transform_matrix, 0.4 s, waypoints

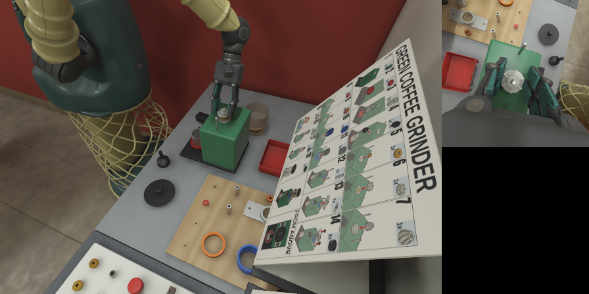R 649 -152 1000, 0 -44 -90, -100 2 -1, 43. Camera 879 -715 1491, -26 61 -75, 93 37 -2
matrix: -0.023 -1.000 -0.005 0.649 -0.896 0.023 -0.443 -0.152 0.443 -0.006 -0.897 1.000; gripper: 0.043

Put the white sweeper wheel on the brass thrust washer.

matrix: -0.023 -1.000 -0.003 0.649 -0.897 0.022 -0.441 -0.151 0.441 -0.007 -0.897 0.990; gripper: 0.034
